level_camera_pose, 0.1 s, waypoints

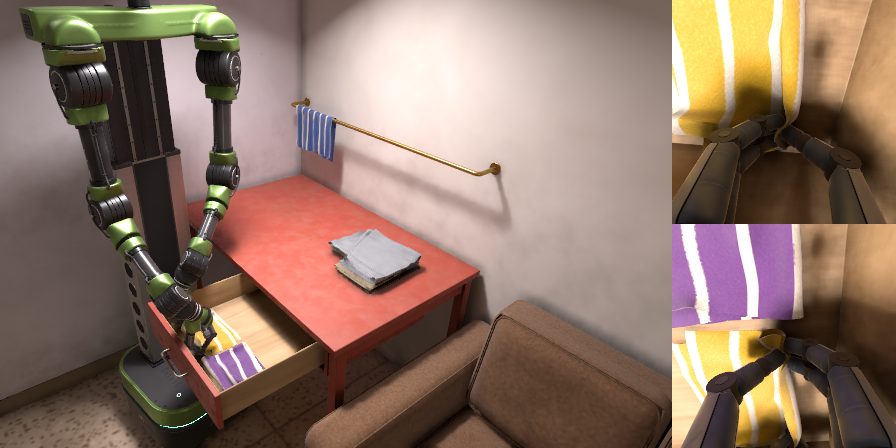R -396 1087 1137, 0 100 0, -77 0 -63, 0, tips 0 -6 142, 12 8 145, -12 9 145. L -495 1087 1255, 1 100 0, -77 1 -64, 0, tips 0 5 142, 12 -8 145, -12 -8 144. Base. Camera 1747, 2 47 88, 100 -4 0
R401772534500600500423500437000t500500500i500500500m500500500 L376772564501600500423501436000t500500500i500500500m500500500 B500500500

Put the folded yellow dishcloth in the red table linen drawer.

R401772534500600500423501436000t500495501i500504500m500504500 L376772564501600501423501436000t500507501i500495500m500496500 B500500499
